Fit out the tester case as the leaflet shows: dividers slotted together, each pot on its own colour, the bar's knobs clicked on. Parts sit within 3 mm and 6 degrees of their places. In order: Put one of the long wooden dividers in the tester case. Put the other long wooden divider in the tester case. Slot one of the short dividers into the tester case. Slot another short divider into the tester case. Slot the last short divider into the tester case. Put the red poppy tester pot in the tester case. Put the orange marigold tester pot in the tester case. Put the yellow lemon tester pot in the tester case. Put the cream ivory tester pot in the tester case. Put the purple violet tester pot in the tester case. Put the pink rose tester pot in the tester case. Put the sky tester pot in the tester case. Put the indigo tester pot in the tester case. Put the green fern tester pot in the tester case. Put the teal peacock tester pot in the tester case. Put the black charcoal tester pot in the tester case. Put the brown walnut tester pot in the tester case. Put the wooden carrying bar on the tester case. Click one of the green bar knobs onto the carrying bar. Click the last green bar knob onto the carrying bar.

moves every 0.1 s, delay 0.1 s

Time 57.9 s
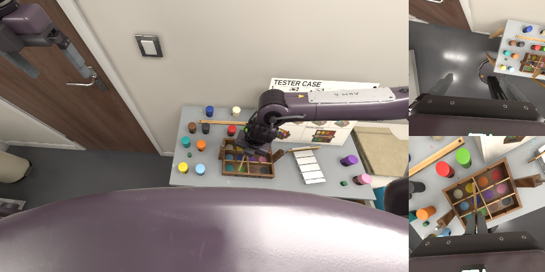C562 R542653312502600509593501462003e607554294 L417568324500600500600500501110e397493251 E500562

R492503505502482499500
R492509506502485500500
R492515506501488500500
R494518504e490506507
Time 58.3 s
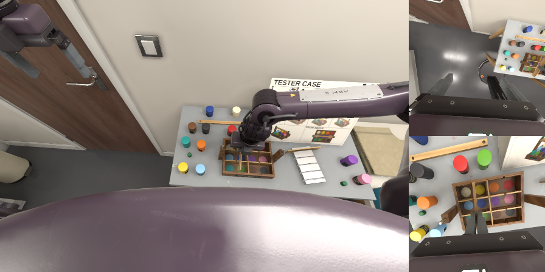C562 R538656315501599511599501488003e604555297 L417568324500600500600500501110e397493251 E500562

R498517501500498500500
R500512499
R501505499
hold
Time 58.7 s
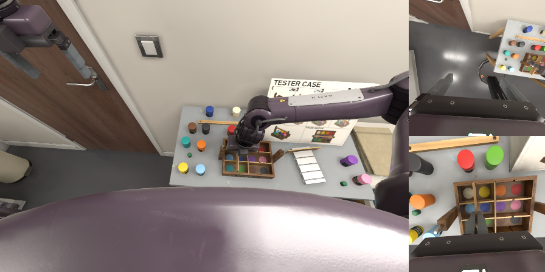C562 R536663316501599511600500494003e600558299 L417568324500600500600500501110e397493250 E500562

hold
hold
hold
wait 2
R501500499
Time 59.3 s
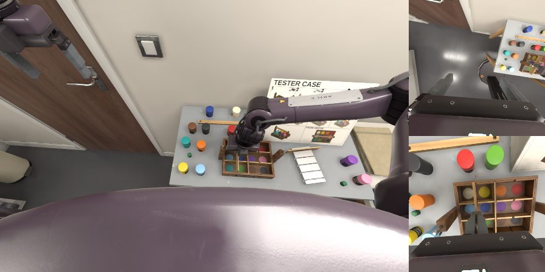C562 R537664316500599511600500494003e600558299 L417568324500600500600500501110e397493250 E500562

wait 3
R501501499
R501503499
R501504499
R501505499
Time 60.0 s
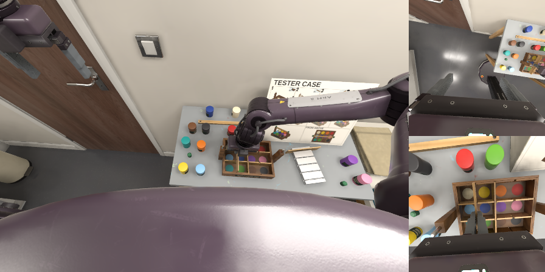C562 R537665316500599511600500494003e600559299 L417568324500600500600500501110e397493251 E500562

R501505498
R501505498500501500500
R501504499
R500503499
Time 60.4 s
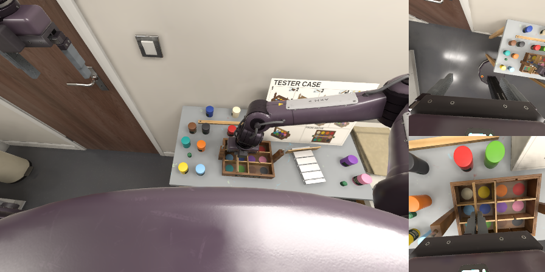C562 R537667316501599511600500493003e600560299 L417568324500600500600500501110e397493250 E500562

R500503498498500500500
R501503498496500500500
R500504499495500501500
R500504499494500501500
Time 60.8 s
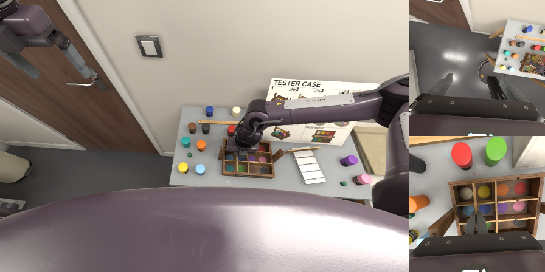C562 R537669316501600507600500493003e599561299 L417568324500600500600500501110e397493250 E500562

R501504499495500500500
R501504500497500500500
R501505500
R501505500499500500500
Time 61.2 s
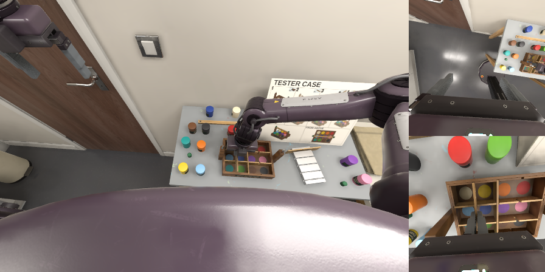C562 R537671316500600501600500493003e598562300 L417568324500600500600500501110e397493250 E500562

R501505499
R501505499
R501505499
R501505499
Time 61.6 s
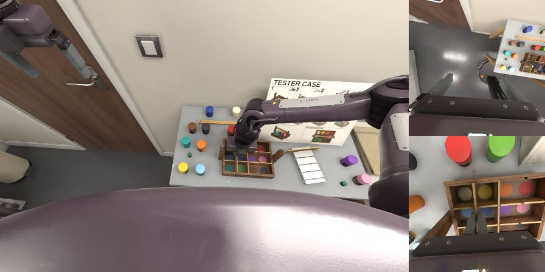C562 R537673317500600500600500493003e597563300 L417568324500600500600500501110e397493250 E500562

R501505499
R501505499
R501505499
R501505499
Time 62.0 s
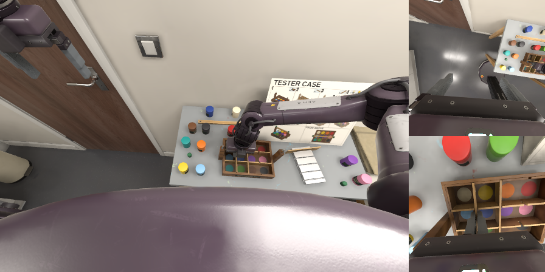C562 R537676317500600500600500494003e596565300 L417568324500600500600500501110e397493250 E500562

R501503499
R501501499
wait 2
R501500499501500500517
hold
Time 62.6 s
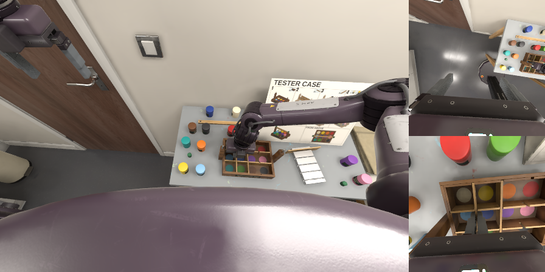C562 R537677317500600500600500494003e596565300 L417568324500600500600500501110e397493250 E500562

hold
hold
R500499499500500500500
hold
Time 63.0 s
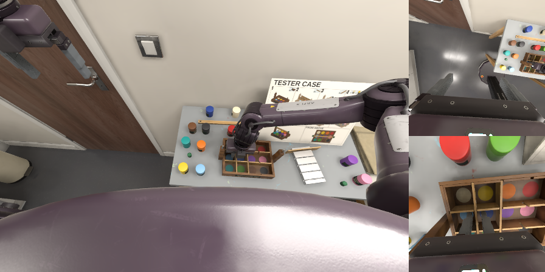C562 R537677316500600500600500494020e596565300 L417568324500600500600500501110e397493250 E500562

R500494500
R500483499
R502470499
R506458499e512475497
